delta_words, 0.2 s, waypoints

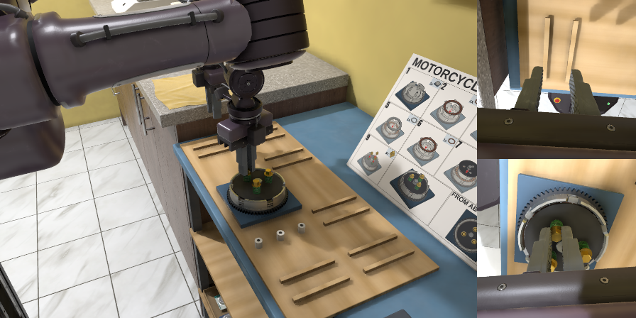R 0 491 712, 0 100 0, 78 0 63, 11. L -79 459 924, 0 100 -1, 40 0 -92, 30. Base. Camera 580, -2 55 83, 100 4 0

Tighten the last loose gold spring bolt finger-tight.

R right 0 cw 29 close 11 L right 0 tipaway 0 B500500500
